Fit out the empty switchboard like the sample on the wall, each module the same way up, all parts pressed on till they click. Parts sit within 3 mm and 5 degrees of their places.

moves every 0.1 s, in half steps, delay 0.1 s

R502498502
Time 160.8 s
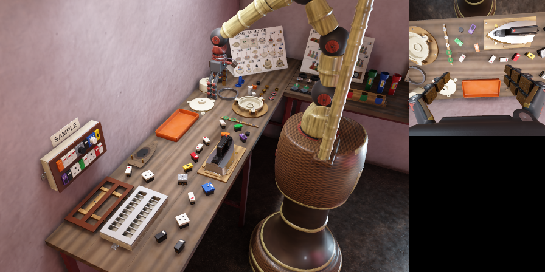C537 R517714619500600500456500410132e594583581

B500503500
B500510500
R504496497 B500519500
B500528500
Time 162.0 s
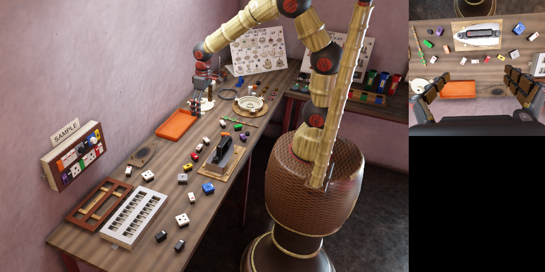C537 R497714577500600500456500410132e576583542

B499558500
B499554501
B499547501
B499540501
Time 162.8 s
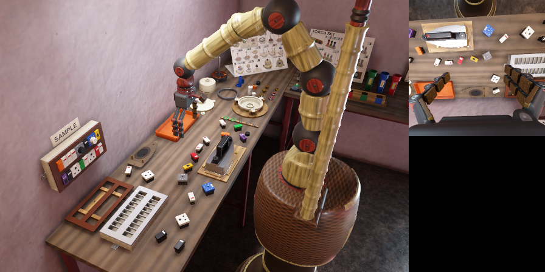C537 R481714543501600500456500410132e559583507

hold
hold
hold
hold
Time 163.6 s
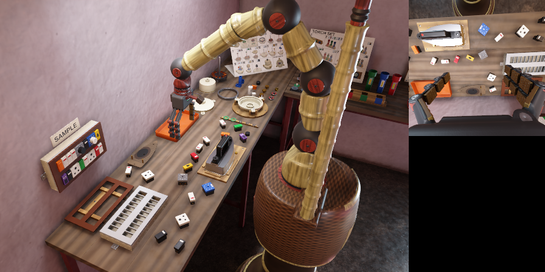C537 R476712538499600501456500410132e558582504

R429460404504500509500
R429460402504500509500
R429460402502500508500
R429462404502498508500
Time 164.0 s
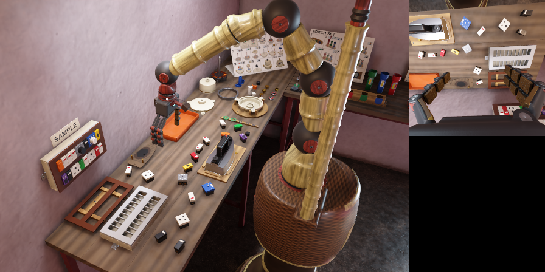C537 R461704517493600505456501410132e556582497

R430460406502498510500
R429460404502500510500
R432460406502500510500
R433462410502500510500
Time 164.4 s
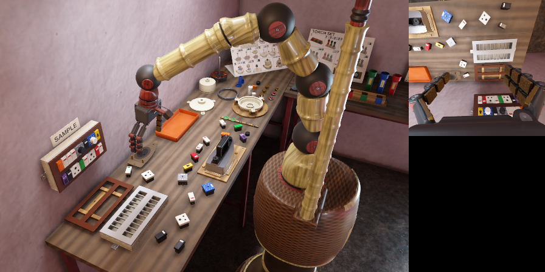C537 R443696493487599508456502410132e549583488

R441466422500500508500
R457474437499500506500
R472482461499498506500
R485484477
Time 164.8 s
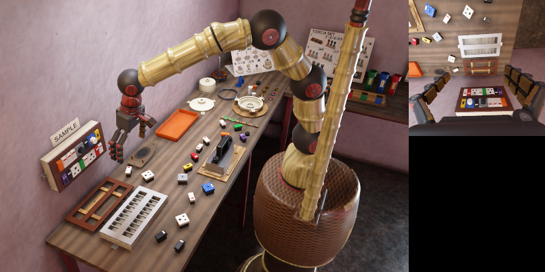C537 R433691480483598509456501410132e544585484

R496490491
hold
R502498502500500500500
hold
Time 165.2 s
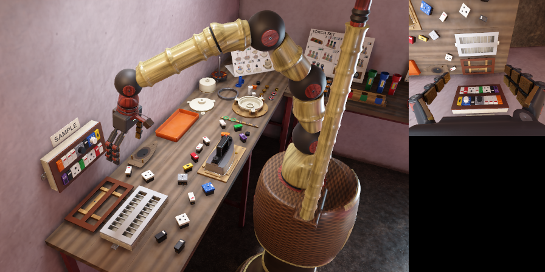C537 R431690478482598509457500410132e543586483

hold
hold
hold
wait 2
R517504521498506500460
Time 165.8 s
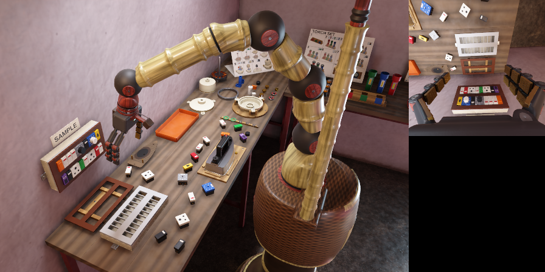C537 R431690478482598509456500410132e543586483

R534512544498512500460
R556520574496520499460
R571526596494528499500
R579532606492530500460
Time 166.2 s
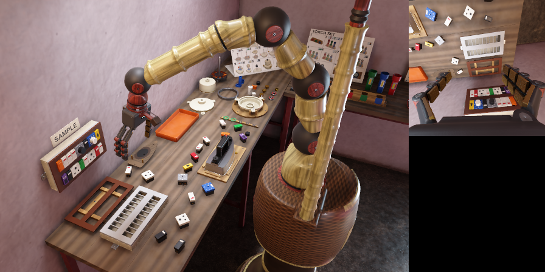C537 R439694489484598508446498416124e548584486

R579534606493530497460
R577534605495530497460
R574534603495530497460
R577534605495530497466
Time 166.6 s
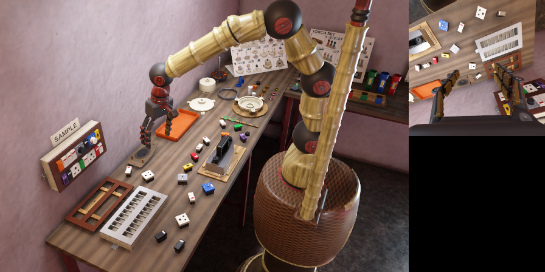C537 R455702512486599506429494430088e556581493

R579532606497530496500
R579532606497532496500
R579532606495532497500
R577534607497530496500
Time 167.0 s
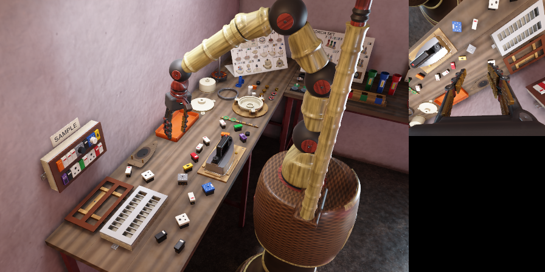C537 R472709535489599505415493449059e562581500

R577534607497530496500
R577534607497530496500
R577532607497532495500
R577534607499532494500
